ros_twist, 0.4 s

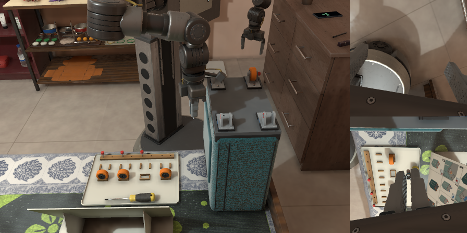R 435 -392 891, 1 -1 -100, 82 -57 1, 8. L 131 525 674, 0 0 -100, 100 4 0, 110. Base. Camera 966 -1043 1521, -54 58 -61, 75 67 -4

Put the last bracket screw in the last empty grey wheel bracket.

right_twist: {linear: {x: 0.142, y: 0.064, z: 0.170}, angular: {x: -0.01, y: 0.00, z: 0.54}}
right_gripper: {position: 0.000}
left_twist: {linear: {x: 0.000, y: 0.000, z: 0.000}, angular: {x: 0.00, y: 0.00, z: 0.00}}
left_gripper: {position: 0.110}
cmd_vel: {linear: {x: 0.000, y: 0.000}, angular: {z: 0.000}}
